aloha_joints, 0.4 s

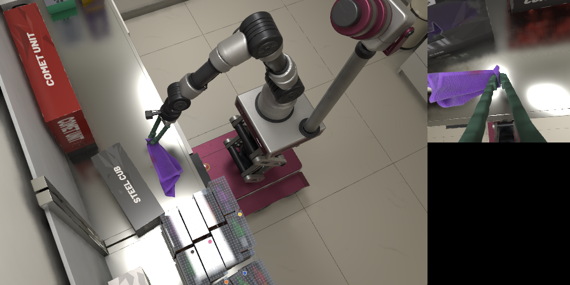R joints 5 20 -1 119 15 17 -24, 572 -39 427, 40 3 -91, 7 -100 0, 2. Torso joints 297. Camera 764 551 1837, -26 -31 -91, -89 45 10
[0.092, 0.356, -0.017, 2.070, 0.262, 0.297, -0.413, 0.02, 0.297]

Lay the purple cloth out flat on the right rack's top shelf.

[0.164, 0.359, 0.011, 2.083, 0.285, 0.277, -0.455, 0.01, 0.297]
